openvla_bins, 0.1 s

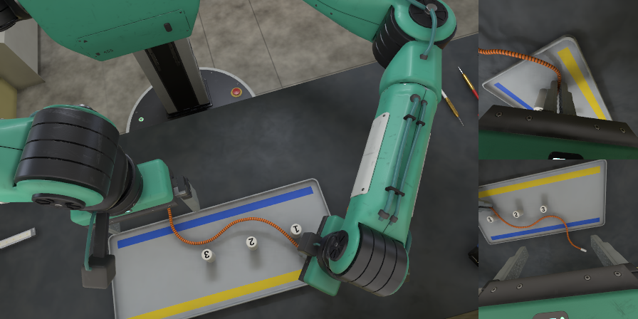R -124 79 481, 11 39 91, -96 27 0, 110. L 125 169 613, -16 22 96, -43 86 -27, 5. Camera 661, -11 -39 -91

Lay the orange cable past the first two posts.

128 128 128 128 128 128 255 128 128 128 128 128 128 0
